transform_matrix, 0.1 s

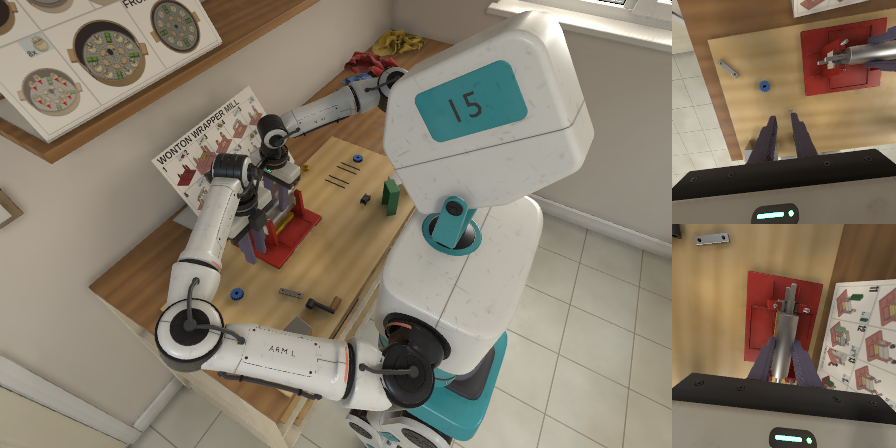R 555 -91 984, 10 0 -99, 99 -1 10, 31. L 459 108 1049, 0 0 -100, 0 -100 0, 26. Base. Camera 32 453 1773, 33 -55 -77, -86 -52 0
right matrix: 0.009 0.995 0.101 0.555 1.000 -0.009 -0.003 -0.091 -0.002 0.101 -0.995 0.984; gripper: 0.031
left matrix: 1.000 0.000 0.004 0.459 0.000 -1.000 -0.003 0.108 0.004 0.003 -1.000 1.049; gripper: 0.026
base: 0.000 0.000 0.000

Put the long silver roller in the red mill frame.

right matrix: 0.007 0.995 0.102 0.555 1.000 -0.007 -0.003 -0.091 -0.002 0.102 -0.995 0.981; gripper: 0.022
